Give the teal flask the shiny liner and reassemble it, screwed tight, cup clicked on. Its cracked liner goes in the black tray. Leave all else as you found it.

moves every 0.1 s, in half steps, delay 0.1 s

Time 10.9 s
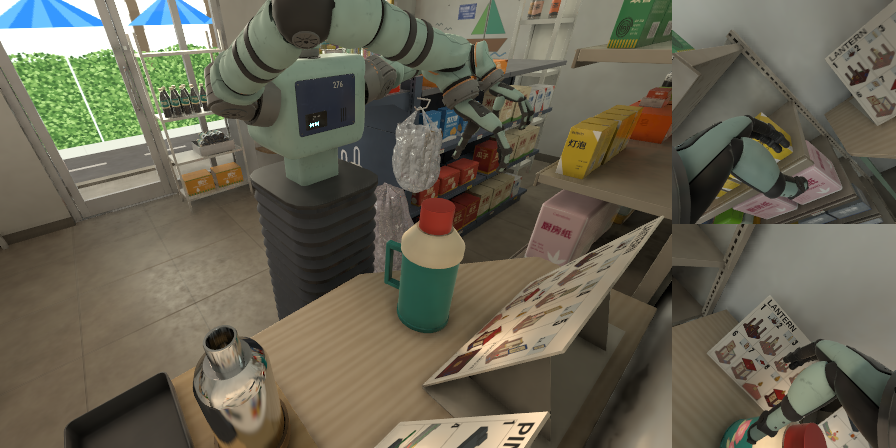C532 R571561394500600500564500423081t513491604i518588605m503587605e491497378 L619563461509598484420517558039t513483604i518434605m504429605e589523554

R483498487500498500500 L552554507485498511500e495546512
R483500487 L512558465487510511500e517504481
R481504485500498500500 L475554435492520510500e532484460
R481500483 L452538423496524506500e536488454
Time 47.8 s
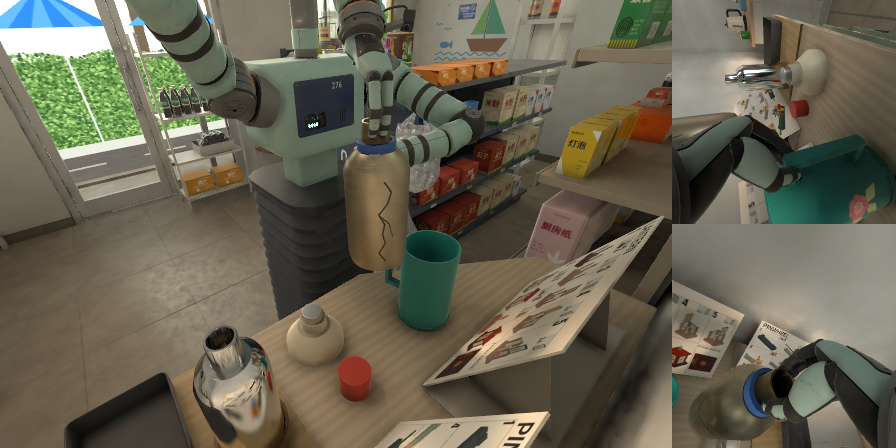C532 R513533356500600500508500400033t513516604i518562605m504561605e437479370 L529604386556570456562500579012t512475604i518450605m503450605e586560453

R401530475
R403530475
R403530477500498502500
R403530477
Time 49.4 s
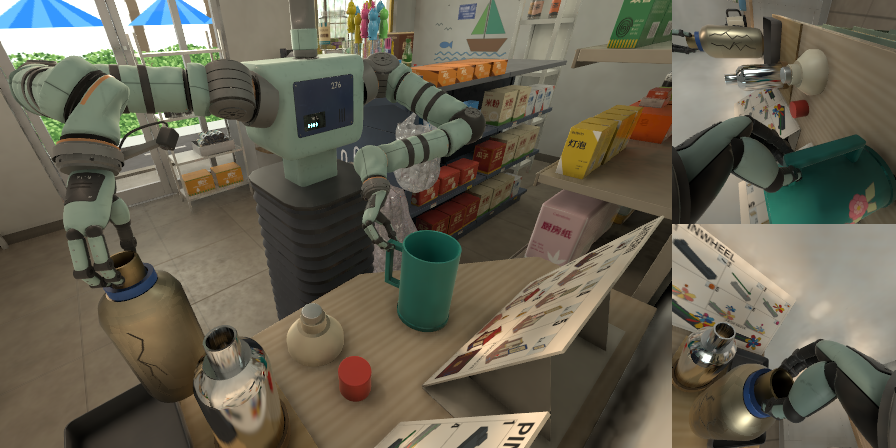C532 R434563317500600501512501401033t513516604i518562605m504561605e377519393 L529604386556570456562500579012t512475604i518450605m503450605e586560453

R451516435498498500500e517470479
R466508454
R481502473
R493498488
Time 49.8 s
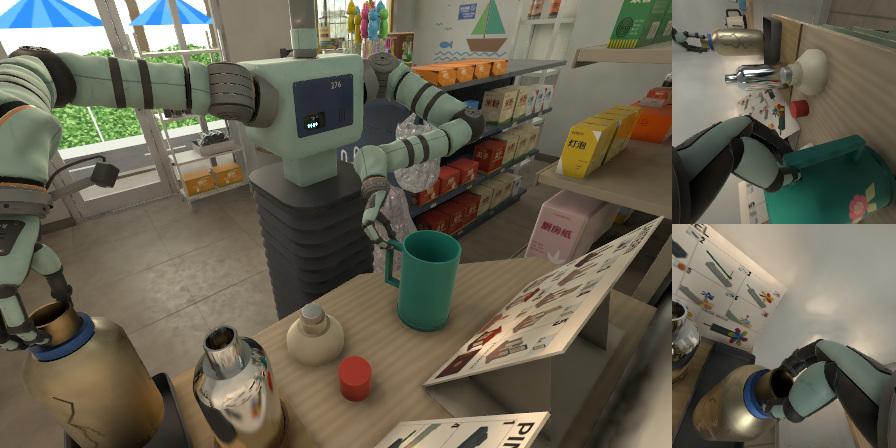C532 R422568303500600501513501401033t513516604i518562605m504561605e380515389 L529604386556570456562500579012t512475604i518450605m503450605e586560453

hold
hold
hold
hold
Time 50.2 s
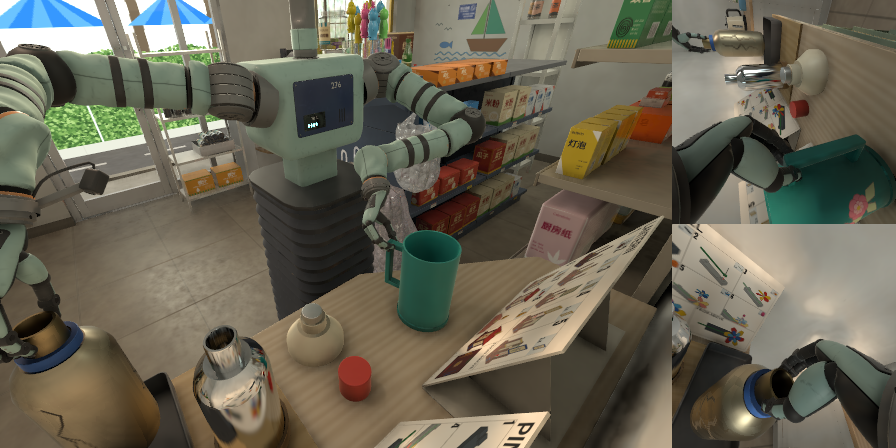C532 R421568301500600500513500401033t513516604i518562605m504561605e381514388 L529604386556570456562500579012t512475604i518450605m503450605e586560453

hold
R504494504
R504492506
hold
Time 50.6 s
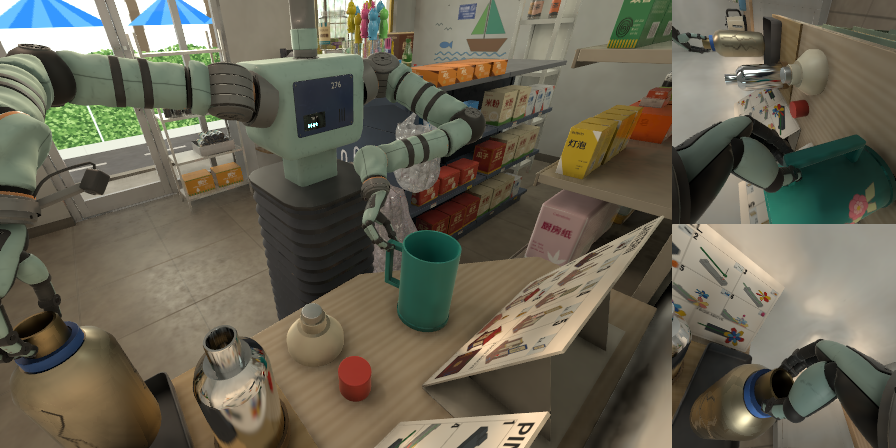C532 R422568301500600500513500401033t513516604i518562605m504561605e381514388 L529604386556570456562500579012t512475604i518450605m503450605e586560453

R502494504
hold
hold
R502504504
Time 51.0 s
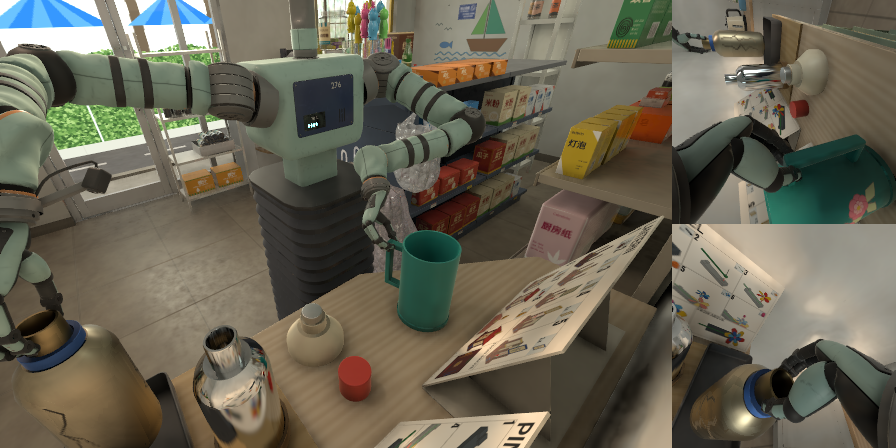C532 R422568301500600500513500401033t513516604i518562605m504561605e381514388 L529604386556570456562500579012t512475604i518450605m503450605e586560453

R502514502t504531489
R502530500
R502542500
R502546502
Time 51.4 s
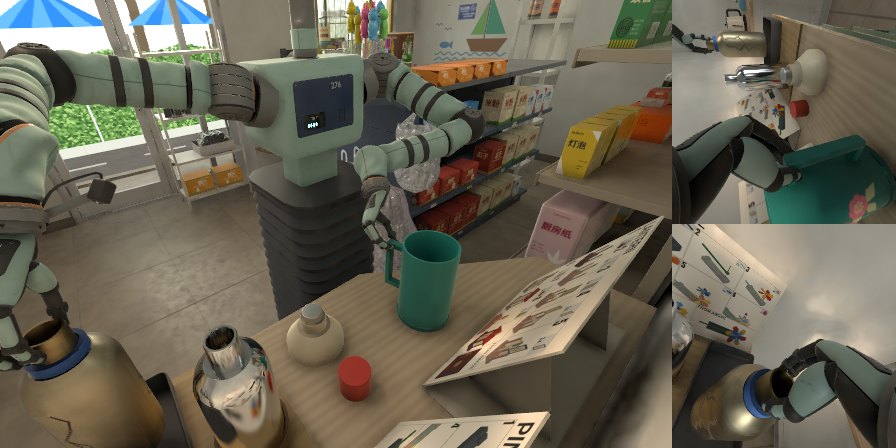C532 R422572301500600500513500401032t513516604i518562605m504561605e382514387 L529604386556570456562500579012t512475604i518450605m503450605e586560453

R502538504
R500524504
R502510504
R500502504
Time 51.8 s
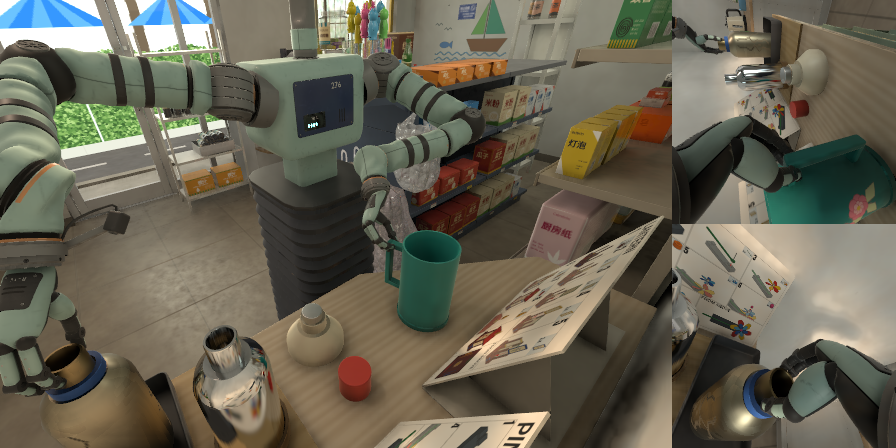C532 R422582300500600500513500401032t514516604i518562605m504561605e384513384 L529604386556570456562500579012t512475604i518450605m503450605e586560453

hold
hold
R500498504
hold
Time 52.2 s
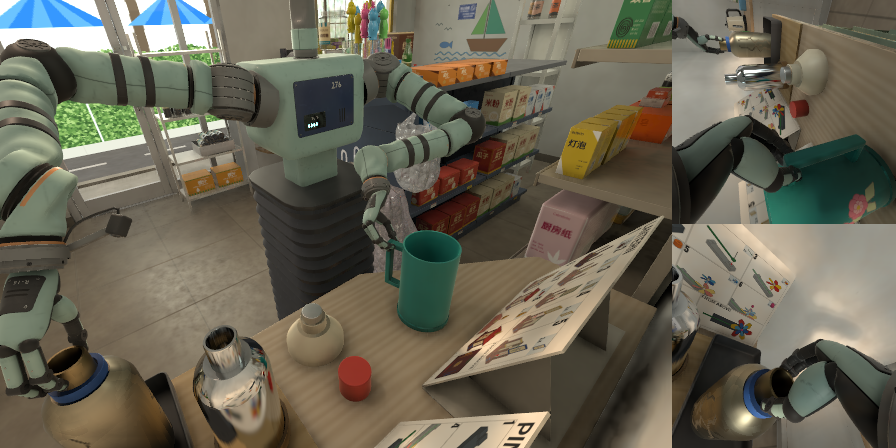C532 R423583300500600500513500401032t514516604i518562605m504561605e384513384 L529604386556570456562500579012t512475604i518450605m503450605e586560453

Rt502524493i499485496m500492497
Rt500508498i500495499m500497499
R500496504t500499500i500501500m500501500
Rt500499500i500501500m500501500
R500496502t500499500i500502500m500502500
Rt500499500i500502500m500502500
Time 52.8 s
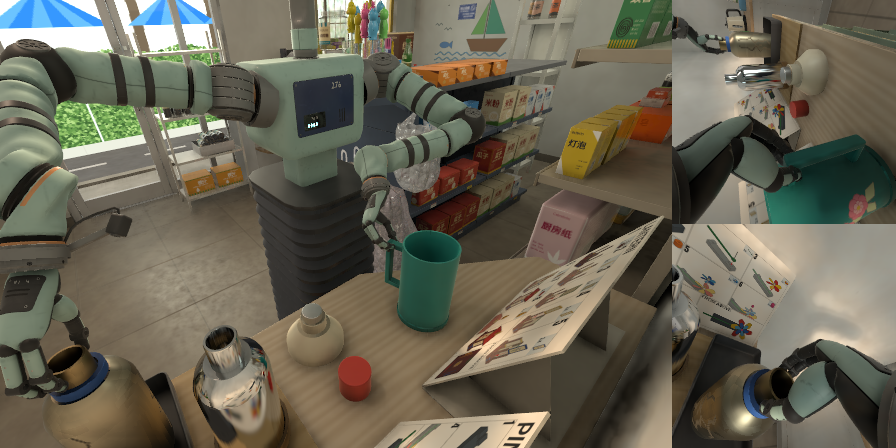C532 R423582301500600500513500401037t514514604i518564605m504562605e384513384 L529604386556570456562500579012t512475604i518450605m503450605e586560453

Rt500495500i500505500m500506500
Rt499490500i500512500m500510500
R500498504t499486500i500517500m500515500
R500500504t499487500m500514500
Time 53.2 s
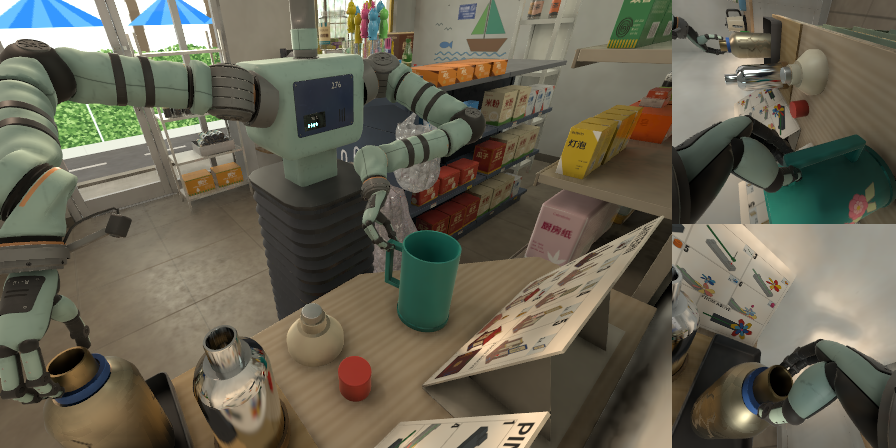C532 R422583300500600500513500401051t513508604i518572605m503570605e384513384 L529604386556570456562500579012t512475604i518450605m503450605e586560453

R500502504i500506500
R500504504
R502504504
R502506502
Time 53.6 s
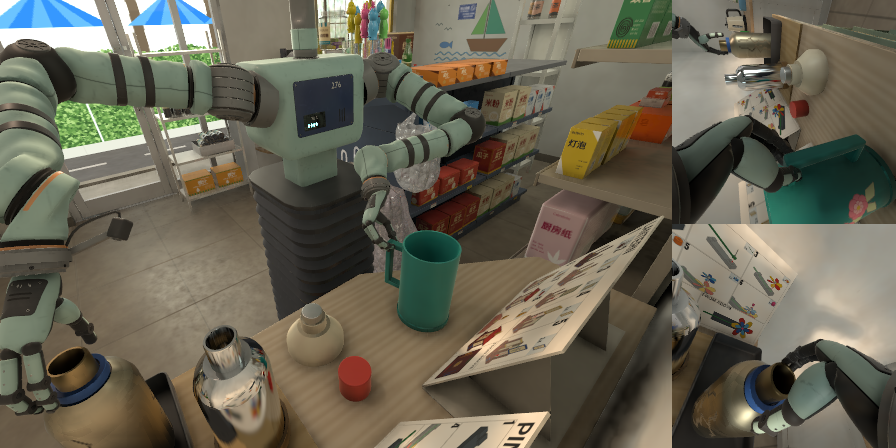C532 R422584301500600500513500401072t512497604i518582605m503581605e384513384 L529604386556570456562500579012t512475604i518450605m503450605e586560453

R500508502
R500508504
R502506504
hold
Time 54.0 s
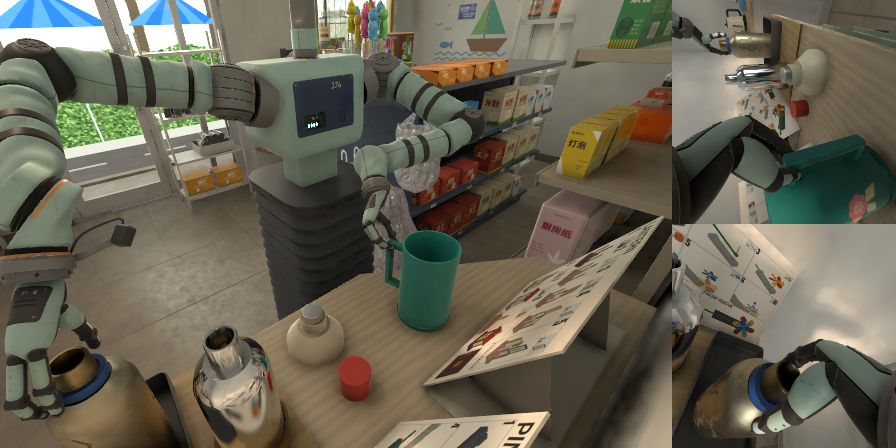C532 R422587301500600500513500401072t512497604i518582606m503581605e385513383 L529604386556570456562500579012t512475604i518450605m503450605e586560453

R500498502
hold
R500496504
Rt500504500i500498500m500498500
R506498502t500506500i500496500m500495500
R510500502i500496500
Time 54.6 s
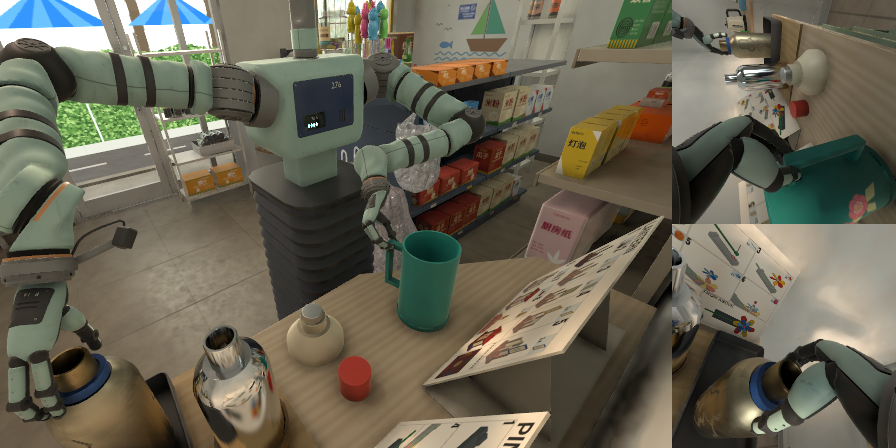C532 R422587301500600500513500401071t512497604i518581606m503581605e385512382 L529604386556570456562500579012t512475604i518450605m503450605e586560453

R508498502t500505500i500496500m500495500
Rt500506500i500496500m500495500
Ri500496500m500495500
Rt500505500i500496500m500495500
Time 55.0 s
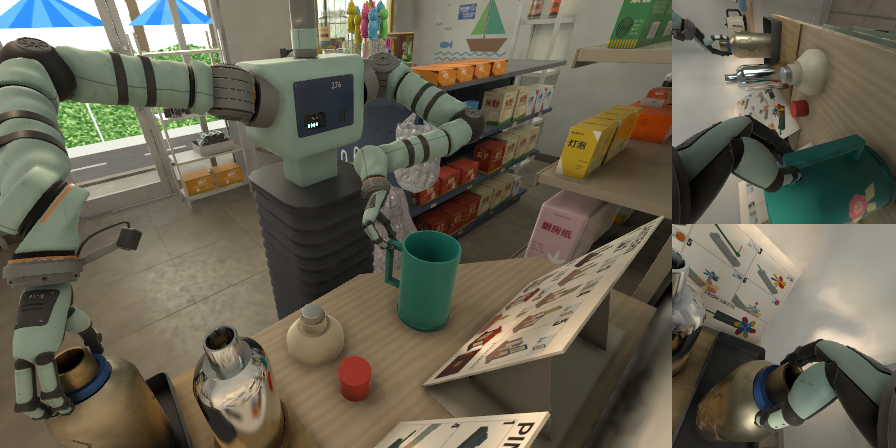C532 R424587300500600500513500401059t513504604i518576606m504575605e386512381 L529604386556570456562500579012t512475604i518450605m503450605e586560453

Rt500505500i500496500m500495500
Rt500500501i500496500m500500499
Ri500496500m500501500
Rt500504500i500499500m500499500 Lt506462480i499531481
